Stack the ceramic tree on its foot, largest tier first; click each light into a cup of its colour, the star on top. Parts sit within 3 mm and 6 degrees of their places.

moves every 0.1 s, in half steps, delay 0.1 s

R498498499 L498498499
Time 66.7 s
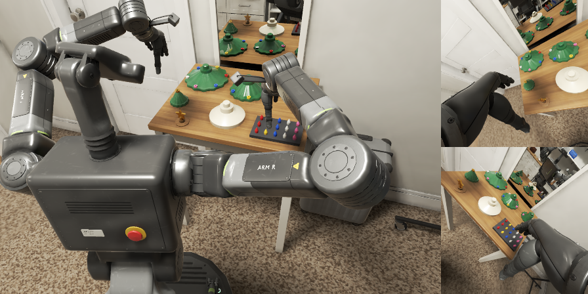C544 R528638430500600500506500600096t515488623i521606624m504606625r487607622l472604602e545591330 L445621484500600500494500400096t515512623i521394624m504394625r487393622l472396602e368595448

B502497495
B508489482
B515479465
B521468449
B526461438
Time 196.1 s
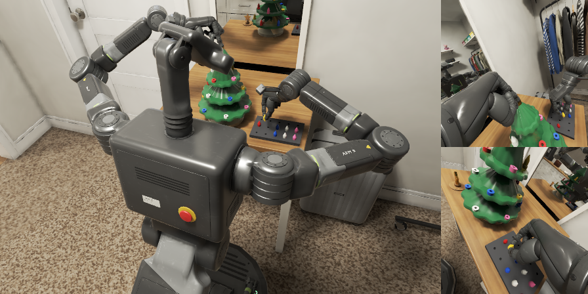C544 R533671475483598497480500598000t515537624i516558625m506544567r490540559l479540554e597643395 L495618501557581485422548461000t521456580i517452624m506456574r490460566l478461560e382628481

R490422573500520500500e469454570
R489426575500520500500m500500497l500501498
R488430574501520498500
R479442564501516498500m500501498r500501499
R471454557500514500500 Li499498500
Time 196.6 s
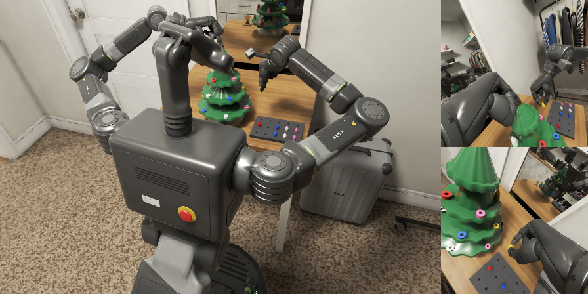C544 R530654492483598499496500600000t515537624i516558625m506544564r490541557l478541552e589634409 L495618501557581485422548461000t521456580i517452624m506456574r490460566l478461560e382627481

R467476541500510500500 Li499497500
R465494524r499502499l500500499
R471504511503502499500
R479506504 L503514499
R488504500
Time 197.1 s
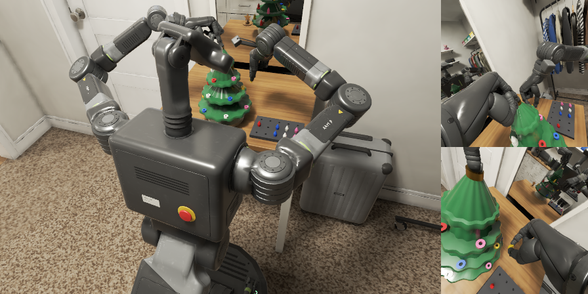C544 R522651500483599500502500600000t515537624i516558625m506545563r490543556l478542551e581629420 L495618501557581485422548461000t521456580i517452625m506456574r490460566l478461560e382627481

Li499497500
hold
Li499496500
hold
Li499496501
Li499496501
Li499495501
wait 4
R502498497
hold
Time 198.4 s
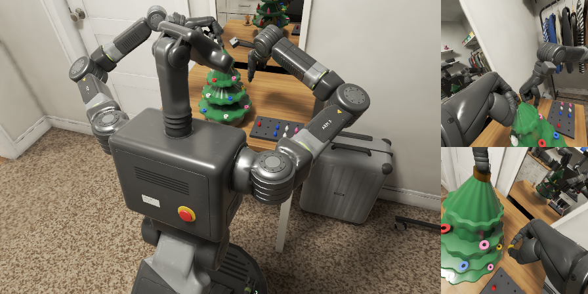C544 R521651500483599501502500600000t515537624i516558625m506545563r490543556l478541551e580630420 L495618501557581485422548461000t521456580i517449625m506456574r490460566l478461560e382628481

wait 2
R490500497501500503500
R479502497502500504500
R472506496504500505500
R474508497
R483510497503500502500e498500503
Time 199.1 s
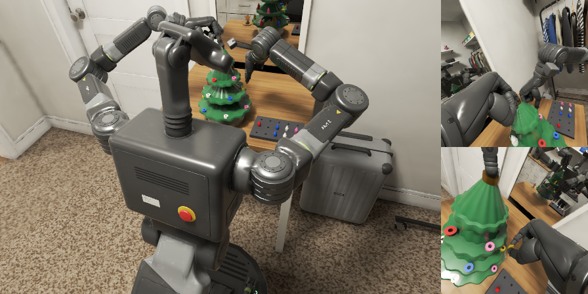C544 R517652500481598502502498600000t515537624i516558625m506545563r490543556l478541551e580631421 L495618501557581485422548461000t521456580i517449625m506456574r490460566l478461560e382628481

R492508498
R499508497
R499508497 Li499497500
R501512498
R501514498
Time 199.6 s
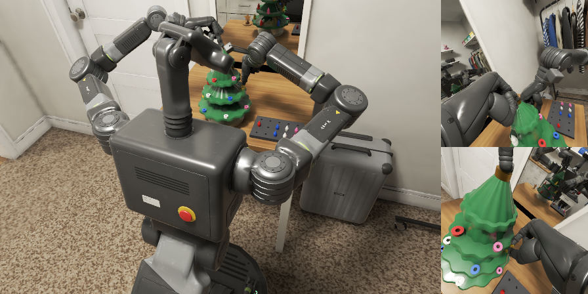C544 R515655500480598504502497600000t515537624i516558625m506545563r490543556l478541551e580631421 L495618501557581485422548461000t521456580i517449625m506456574r490460566l478461560e382628481

R501518498
R501522498
R501520498
hold
R501514498
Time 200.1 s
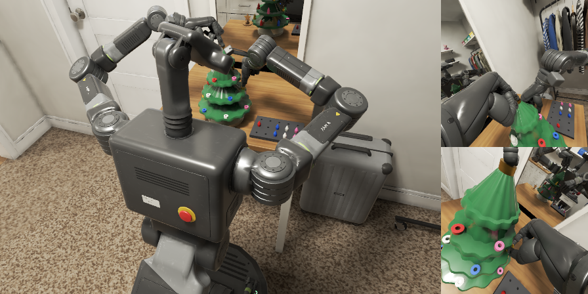C544 R515657500480598505502496600000t516537624i516559625m506545563r490543556l478541551e580633421 L495618501557581485422548461000t521456580i516448626m506456574r490460566l478461560e382628482

Li499499500
Rt501509497i502490496
R501506498t500503499i500497499 Li500500499
R501500498t500499500i500501500 L501512498
Rt500498500 Li500500499
R503500499t500498500i500502500
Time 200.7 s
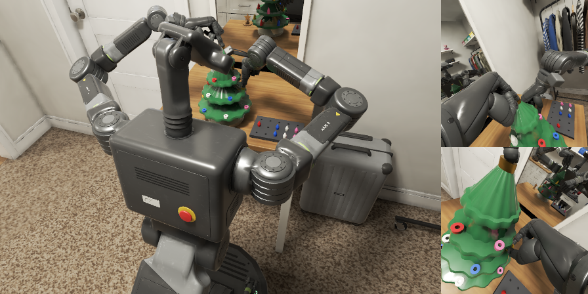C544 R515657500480598504502496600001t516537624i516560625m506545563r490543556l478541551e580633421 L495618501557581485422548461000t521456580i517449625m506456574r490460566l478461560e382628481

R513494498t500498500i500502500 L502512497
R524486498t500493500i499506500m500500502r500499501l500499501 Li499499500
R539480492500502500500t499492500i499506500m500501504r500499502
R552480486500506500500i499504500m500500505r500498506l500499504
R566490474500510500500m500498507r500499504l501499503
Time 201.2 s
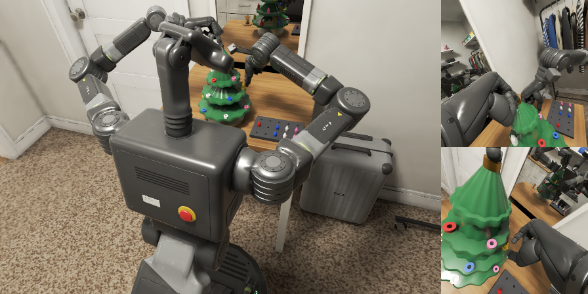C544 R519655499480598504502497600010t515530624i515565625m506545565r490542556l478541551e582632419 L494618501557581485422548461000t521456580i517450625m506456574r490460566l478461560e381628481

R577504459498514499500r501497504l501499506
R580522445498518499500r500499505e549510431 Li499498500
R577536438498520499500m500500502l501500504e549514422
R576546433498522499500m500500502r500501503
R573550434496522500500m500500502
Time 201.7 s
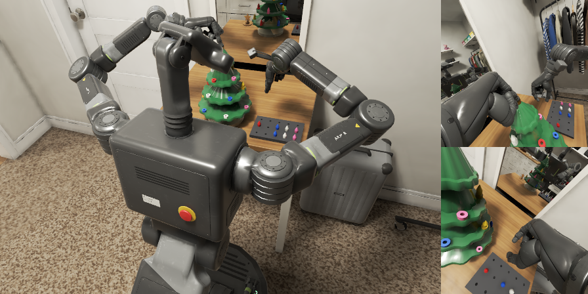C544 R537657489481598506515497599013t515527624i515567625m507543572r490540564l478539558e593634404 L494618501557581485422548461000t521456580i517450625m506456574r490460566l478461560e381628481

R573548434496522500500r500500501
R570550434497522498500
R566554439498520499500
R557558445498518499500
R541554461498514499500
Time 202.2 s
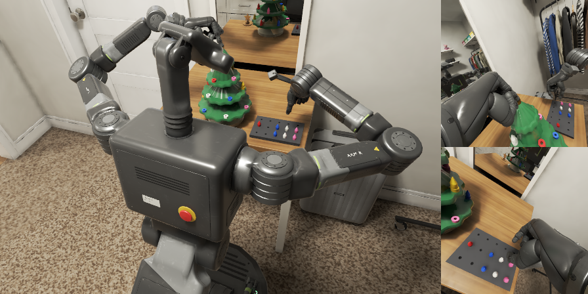C544 R557672471483598507536499593013t515527624i515567625m507543573r490540566l479540559e602641379 L494618501557581485422548461000t521456580i517450625m506456574r490460566l478461560e381628481

R527550474498508499500e505508464
R512540486498504499500
R504528493
R499514497
R500504500
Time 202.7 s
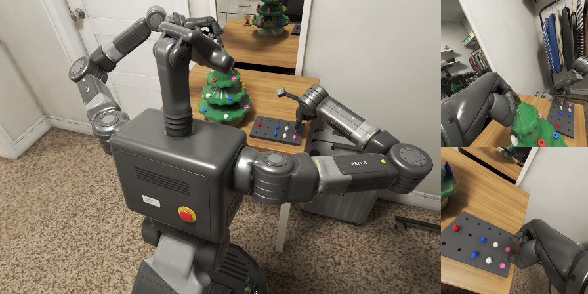C544 R562683466484598507541500591013t515527624i515567625m507543573r490540566l479540559e603643373 L494618501557581485422548461000t521456580i517450625m506456574r490460566l478461560e381628481

R500500500
hold
hold
Li499498500
hold
R497500501
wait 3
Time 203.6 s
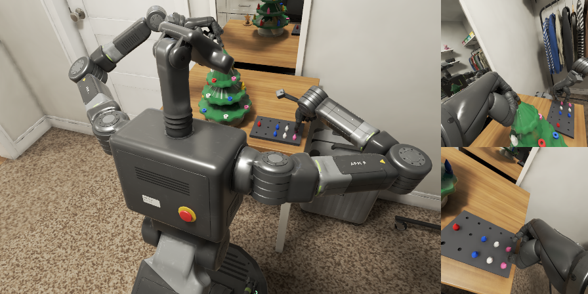C544 R562684466484598507541500591013t515527624i515567625m507543573r490540566l479540559e603643373 L494618501557581485422548461000t521456580i517450625m506456574r490460566l478461560e381628481

R500512500t500503500i500496500 L503510499
R500524500 L503506499i499497500
R500526500i500496500 L503504499
R502516501t500503500i500496500 L503500499i499497500
R500508500i500496500
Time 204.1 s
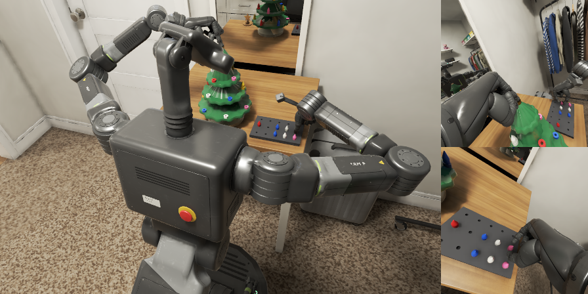C544 R562688467484599507541500591008t515530624i515562625m507543574r490540566l479540559e602645373 L495618501556581485421547461000t521456580i517451625m506456574r490460566l478461560e382627481

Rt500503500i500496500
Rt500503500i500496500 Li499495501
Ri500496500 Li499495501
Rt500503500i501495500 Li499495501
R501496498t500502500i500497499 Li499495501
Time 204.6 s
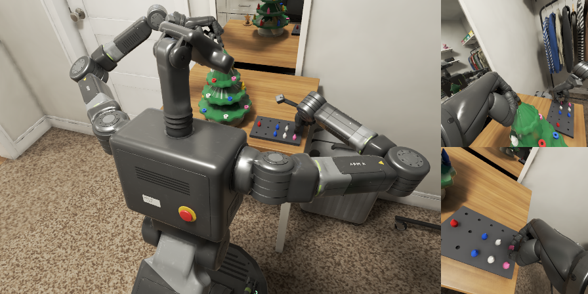C544 R562689467484599507541500591003t515533624i516558626m507543574r490540566l479540559e602645373 L495618501556581485421547461000t521456580i517451625m506456574r490460566l478461560e382627482

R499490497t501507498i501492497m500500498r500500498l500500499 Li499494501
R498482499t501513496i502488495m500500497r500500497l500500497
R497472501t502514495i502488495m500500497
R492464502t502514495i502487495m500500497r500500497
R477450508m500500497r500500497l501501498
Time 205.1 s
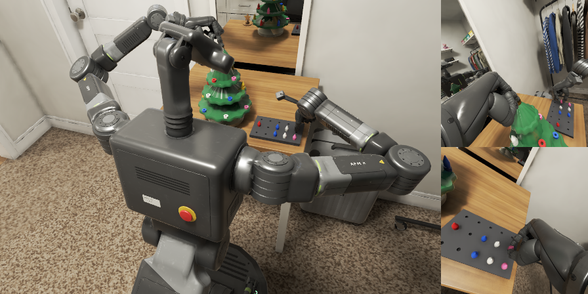C544 R562685467484598507541500591000t515534624i516556625m507543571r490540563l479540556e602644374 L495618501556581485421547461000t521456580i517450625m506456574r490460566l478461560e382627482

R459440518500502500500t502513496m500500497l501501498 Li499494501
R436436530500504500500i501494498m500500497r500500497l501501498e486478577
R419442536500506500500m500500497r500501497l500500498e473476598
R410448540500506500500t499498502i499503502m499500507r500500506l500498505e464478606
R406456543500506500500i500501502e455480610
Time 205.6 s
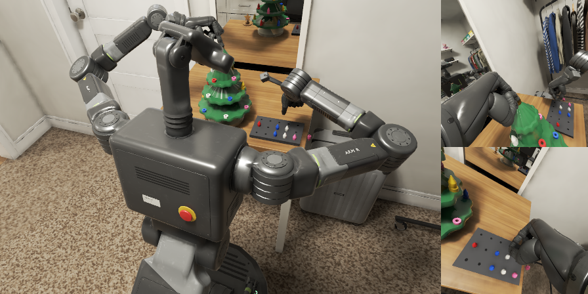C544 R548670473484598508544500590000t515540622i517550624m507543566r490540559l479541554e600640388 L495618501556581485421547461000t521456580i517450625m506456574r490460566l478461560e382627481

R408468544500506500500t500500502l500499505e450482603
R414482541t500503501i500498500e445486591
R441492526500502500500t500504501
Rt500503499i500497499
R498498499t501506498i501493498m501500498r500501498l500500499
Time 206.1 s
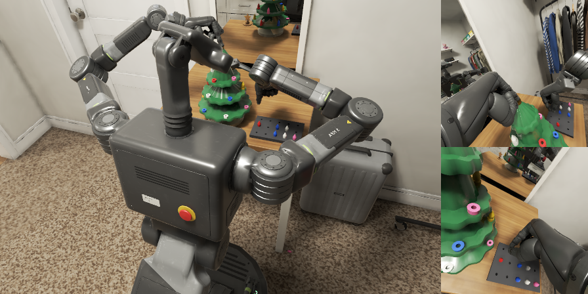C544 R528665483485599508547500588000t514540625i516552626m506543574r490540566l479539559e588636412 L494618501556581485421547461000t521456580i517449625m506456574r490460566l478461560e382627481

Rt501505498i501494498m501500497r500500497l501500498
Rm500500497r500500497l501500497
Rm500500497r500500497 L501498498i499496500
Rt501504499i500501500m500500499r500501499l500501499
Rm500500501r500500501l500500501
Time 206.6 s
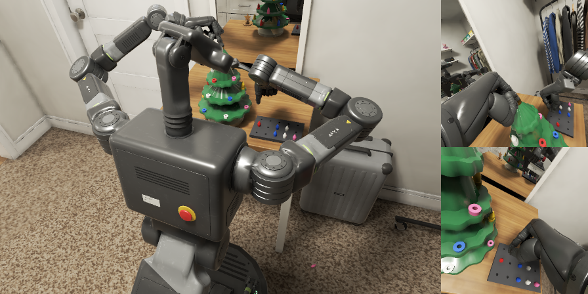C544 R528665483485599508547500588000t515538625i517549625m506543570r490540562l479539556e587636412 L494618501556581485421547461000t521456580i517450625m506456574r490460566l478461560e382627482

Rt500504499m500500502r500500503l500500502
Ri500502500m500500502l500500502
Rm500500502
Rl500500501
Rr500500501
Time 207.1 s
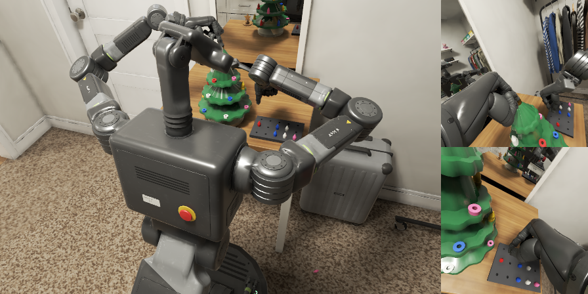C544 R528665483485599508547500588000t514538625i517550625m506543573r490540565l479539559e587636412 L495618501556581485421547461000t521456580i517450625m506456574r490460566l478461560e382627482

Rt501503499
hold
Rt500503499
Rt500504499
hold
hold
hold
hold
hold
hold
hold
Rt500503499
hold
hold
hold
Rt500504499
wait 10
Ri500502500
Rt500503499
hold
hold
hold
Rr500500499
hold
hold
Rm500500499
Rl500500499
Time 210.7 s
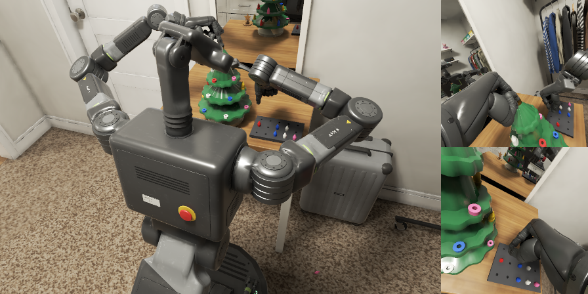C544 R528665483485599508547500588000t514538625i517550625m506543573r490540565l478539559e587636412 L495618501556581485421547461000t521456580i517450625m506456574r490460566l478461560e382627482

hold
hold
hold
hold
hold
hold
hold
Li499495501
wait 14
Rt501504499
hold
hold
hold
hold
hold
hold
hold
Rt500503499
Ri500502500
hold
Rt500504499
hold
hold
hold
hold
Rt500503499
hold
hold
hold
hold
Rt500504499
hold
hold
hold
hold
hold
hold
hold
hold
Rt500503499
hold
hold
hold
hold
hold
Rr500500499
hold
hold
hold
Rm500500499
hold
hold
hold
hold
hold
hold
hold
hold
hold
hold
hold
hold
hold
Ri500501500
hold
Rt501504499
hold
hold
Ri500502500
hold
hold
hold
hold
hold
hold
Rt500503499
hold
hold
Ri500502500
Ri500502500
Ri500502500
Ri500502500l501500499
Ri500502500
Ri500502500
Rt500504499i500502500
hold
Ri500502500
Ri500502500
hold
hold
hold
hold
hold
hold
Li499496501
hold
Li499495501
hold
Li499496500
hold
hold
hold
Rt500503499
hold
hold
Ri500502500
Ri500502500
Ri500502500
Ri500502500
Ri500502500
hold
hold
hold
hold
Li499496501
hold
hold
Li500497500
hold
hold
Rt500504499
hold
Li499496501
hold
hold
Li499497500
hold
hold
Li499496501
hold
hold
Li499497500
